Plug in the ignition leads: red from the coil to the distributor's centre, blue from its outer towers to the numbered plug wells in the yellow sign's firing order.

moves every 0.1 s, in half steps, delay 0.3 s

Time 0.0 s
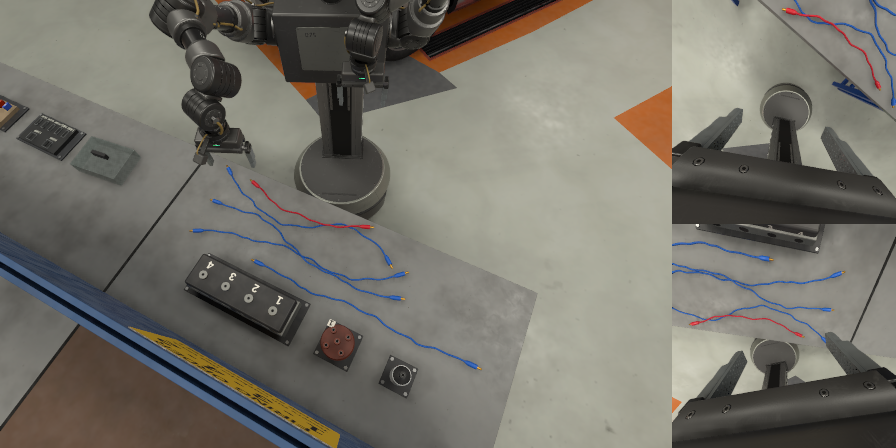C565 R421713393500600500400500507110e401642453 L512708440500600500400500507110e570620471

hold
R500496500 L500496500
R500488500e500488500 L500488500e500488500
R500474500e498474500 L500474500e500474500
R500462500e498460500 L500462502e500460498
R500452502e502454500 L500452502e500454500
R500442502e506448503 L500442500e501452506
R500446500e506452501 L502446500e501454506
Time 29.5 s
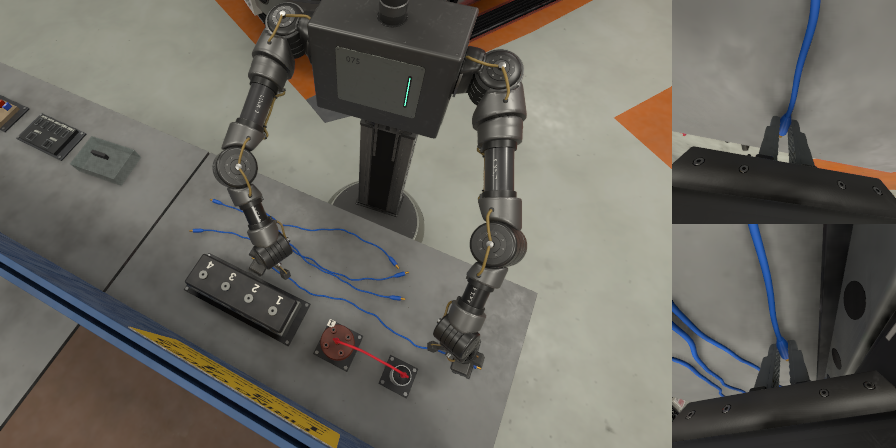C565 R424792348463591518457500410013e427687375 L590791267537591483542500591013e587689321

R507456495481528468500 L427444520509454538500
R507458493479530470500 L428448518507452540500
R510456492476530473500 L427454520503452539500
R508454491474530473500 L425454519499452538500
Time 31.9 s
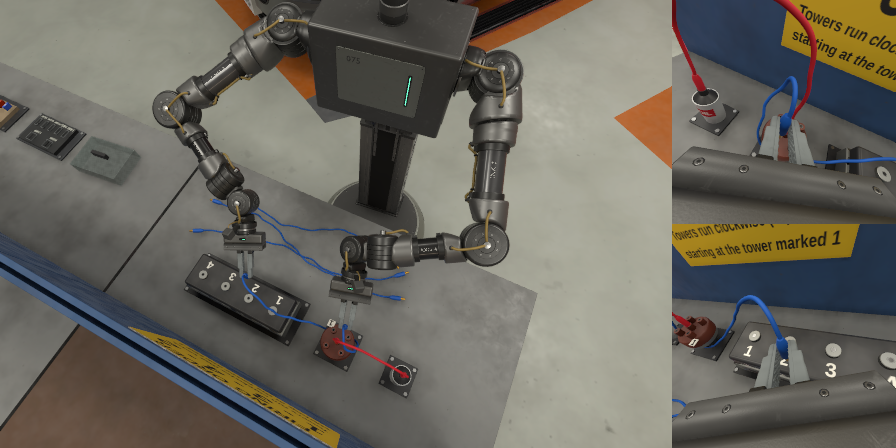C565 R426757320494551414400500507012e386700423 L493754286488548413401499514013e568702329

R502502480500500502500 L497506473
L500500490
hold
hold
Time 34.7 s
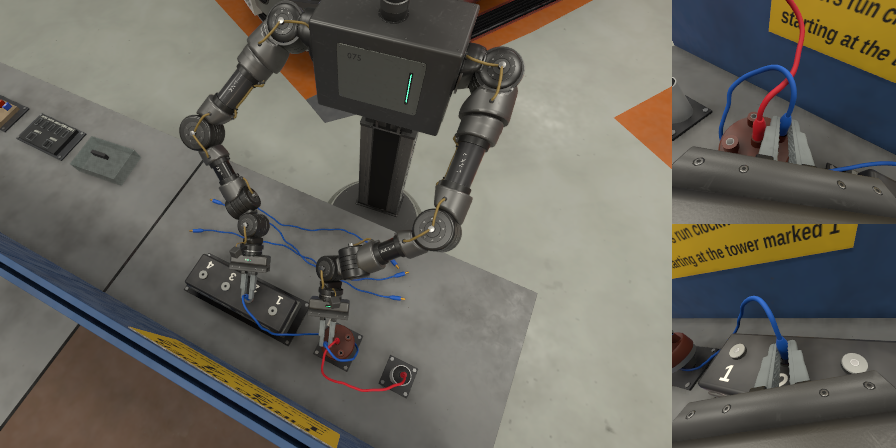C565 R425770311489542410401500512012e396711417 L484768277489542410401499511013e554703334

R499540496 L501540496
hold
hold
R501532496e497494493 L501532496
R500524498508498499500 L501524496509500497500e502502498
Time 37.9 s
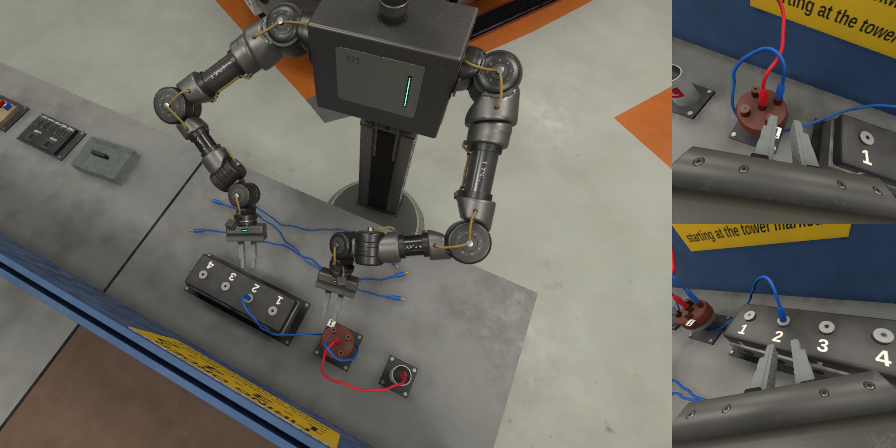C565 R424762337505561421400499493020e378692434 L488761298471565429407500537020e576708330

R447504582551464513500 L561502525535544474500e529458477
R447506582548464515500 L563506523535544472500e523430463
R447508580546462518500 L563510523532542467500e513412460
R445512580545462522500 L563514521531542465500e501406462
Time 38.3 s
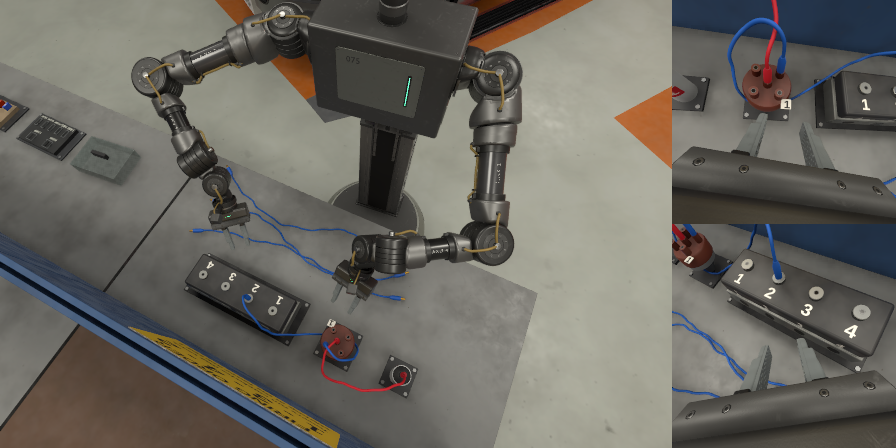C565 R415763354517584448405499467051e373677438 L499761304465584458423500564056e585707329

R445516580544462526500 L561518521527544464500e488408467
R446518578541464530500 L562520519525544462500e474416475
R446520576539464531500 L562522519521544461500e456422482
R446524576539462533500 L560526519519542461500e441428488
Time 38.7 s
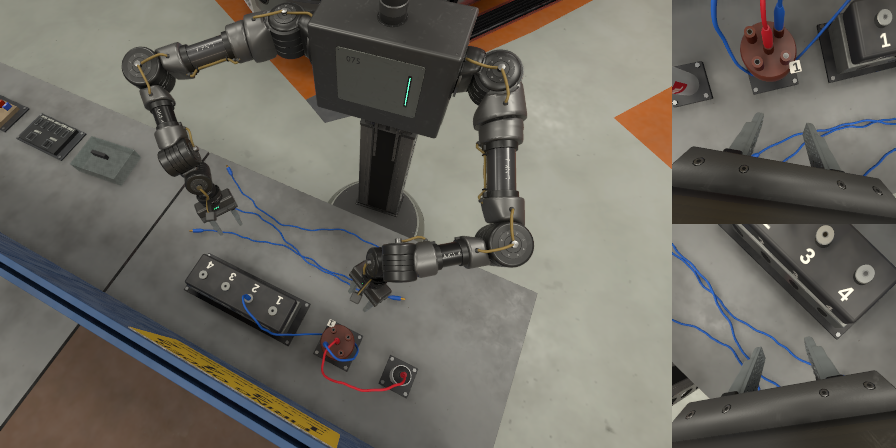C565 R404765370514597480417500444055e373670434 L511764309477596485445500584056e586690322

R446526576536462537500 L558530518516542458500e426438495
R446528576534462538500 L554530518512542457500e412446505
R446530574530464540500 L552532515508544457500e406464514
R447532572527464541500 L552534513503542458500e409490518
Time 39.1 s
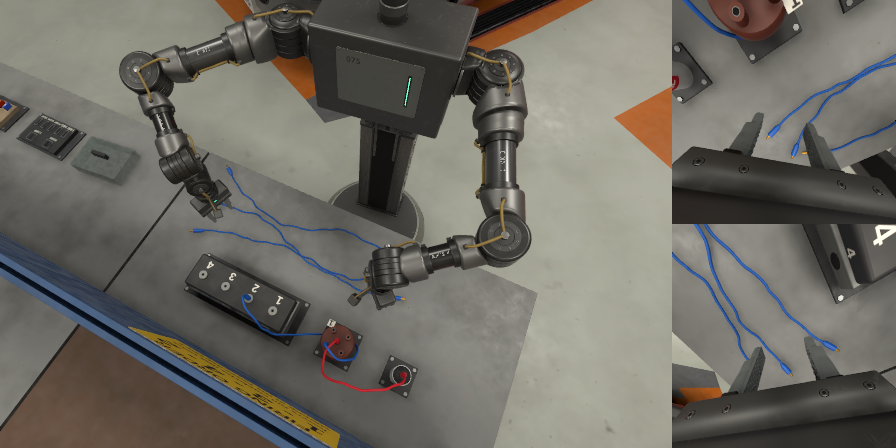C565 R394770385493600506434500425055e376668426 L523769312502600501473500596056e576675319

R451538571522468538500 L552540513501540460500e427522522
R454540563517472531500 L547540512500534465500e443534522
R465540551511482520500 L537542511498524475500e460536519
R478536531504492511500 L523538506498512487500
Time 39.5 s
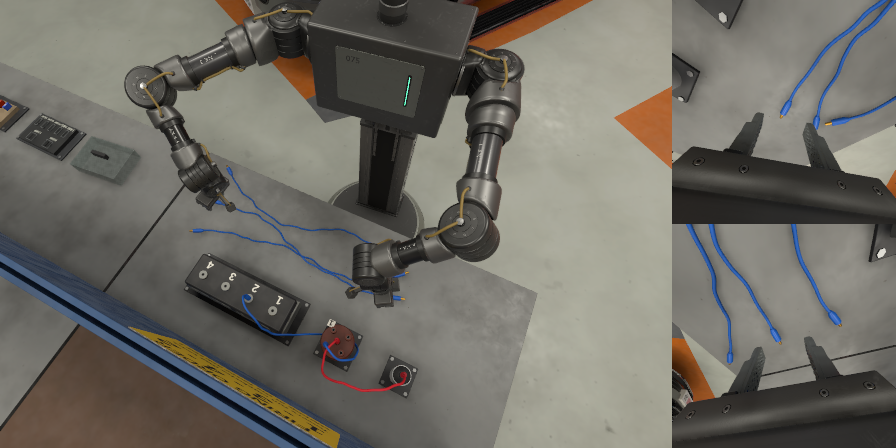C565 R384776399465592518454500411055e379672420 L533776315531595499502500600056e559673322

R489522514501498504500 L511524504499506496500
R497510506
L500502500
hold
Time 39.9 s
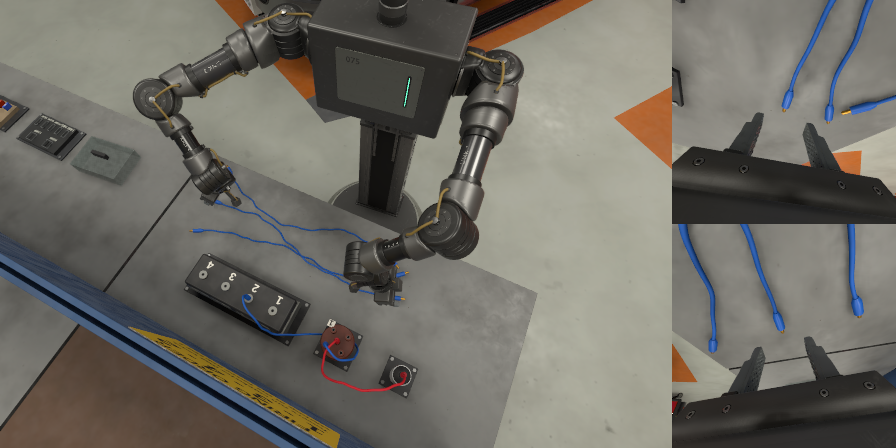C565 R378783406454587519462501407055e380678420 L539783316541591495514500599056e554679325

hold
R500512500500500500469 L502512500500500500469
R500526500 L502526500
R500540500 L504542501498500498500
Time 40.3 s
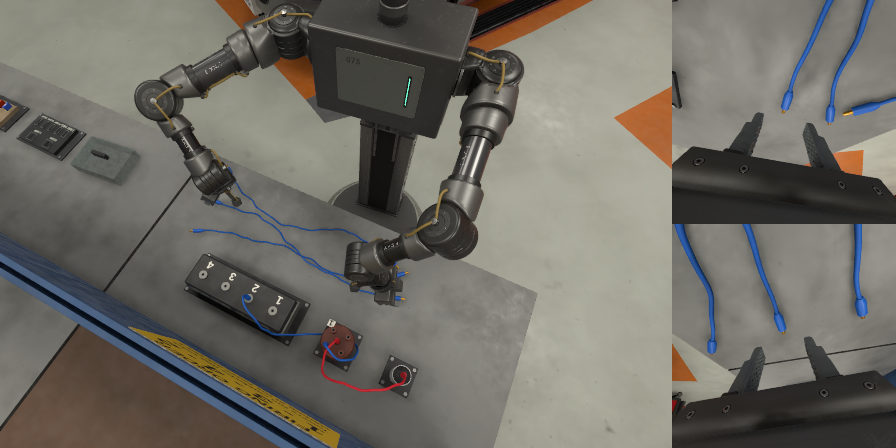C565 R378784406454587519462500407055e380678420 L539784316541591494514500599056e553679325

R498546500500498502500 L502550500
R498544500 L502546500
R500536502 L502536500
R502522502e502522511 L502522500
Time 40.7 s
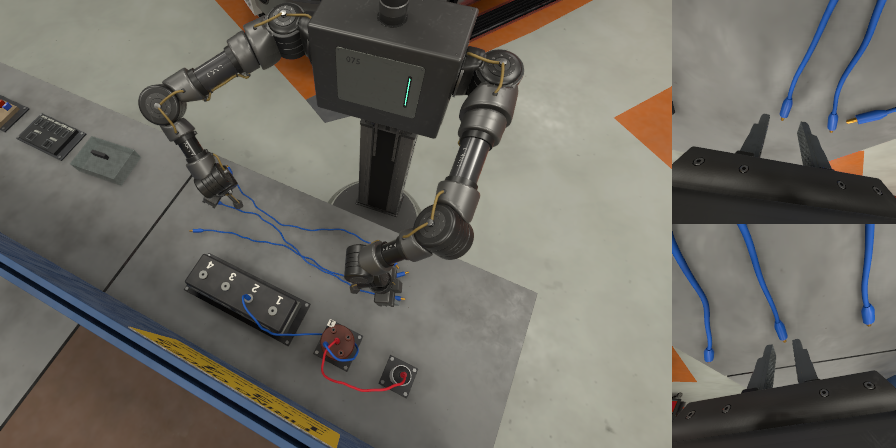C565 R378791406454587519463500407024e381683418 L539791316542591494514500599025e552685327

R502512500e497518518 L502514500
Re498510512
hold
hold
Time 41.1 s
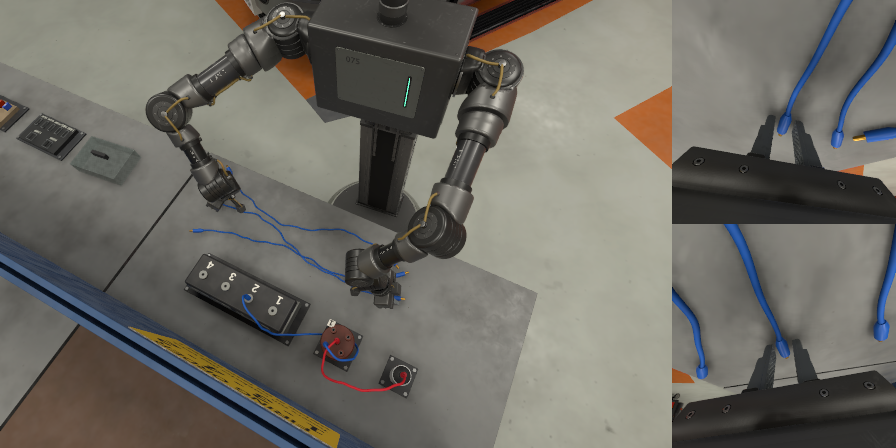C565 R378796407453586519463500407024e382688420 L539796316542591494514500599025e550689329

R500502500500500500475 L500502502502500500475
hold
hold
hold
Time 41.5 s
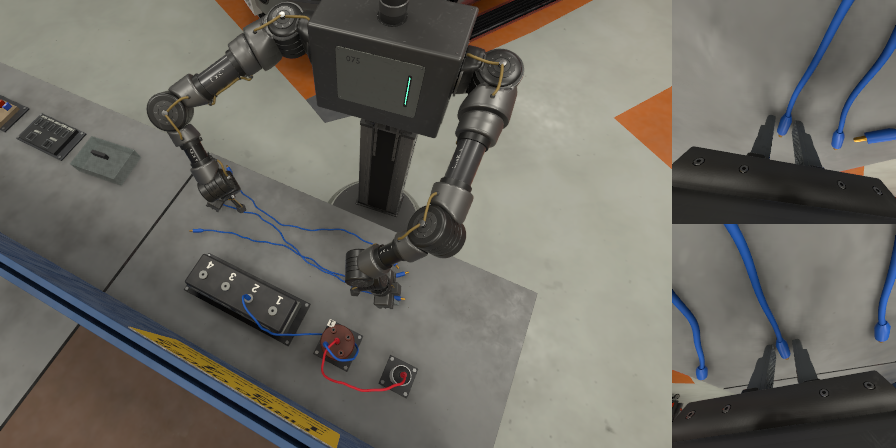C565 R378796407453586519463500407024e382688420 L539796317542591494514500599019e550689329

hold
hold
hold
hold
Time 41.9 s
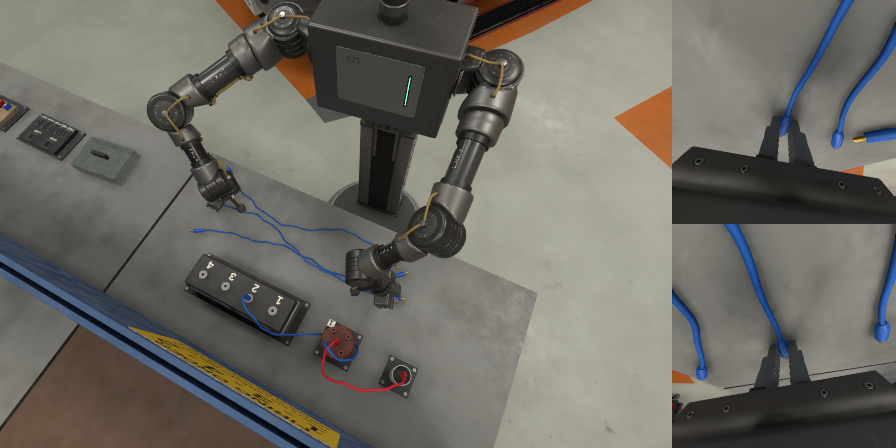C565 R378796407453586519463500407013e382689420 L539796316542591494514500599012e550689329

R507480495 L496486501
R514456488498502498500 L490466500500498502500
R529432473497506493500 L482444497500496512500
R542422459494510487500e496440479 L478432496502492523500
R553422442490520478500e491424482 L479434494505488531500
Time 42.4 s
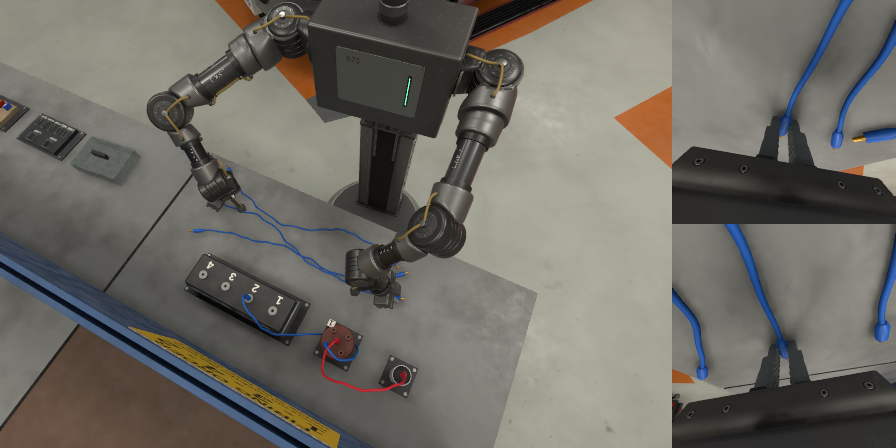C565 R379794406453587518463500407013e382686420 L539795317542591494514500599012e551687328

R559428433483530469500e488432500 L479442492506484538500e589442465
R562440428480536462500 L477448490503482541500
R560448427476538461500 L473448491501482543500
R558454427474538465500 L472448489501484541500
